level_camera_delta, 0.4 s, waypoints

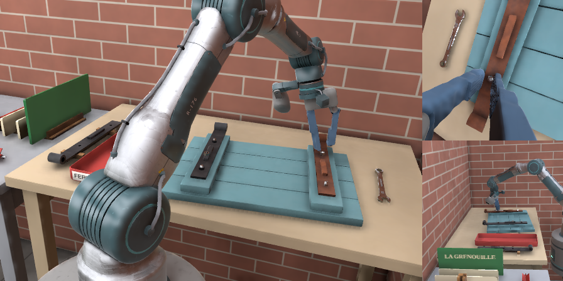R 315 443 991, 24 95 -20, -95 28 15, 17. Base. Camera 518, 2 41 91, 100 -4 0

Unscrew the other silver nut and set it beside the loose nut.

R503499506533595479500 B500500500
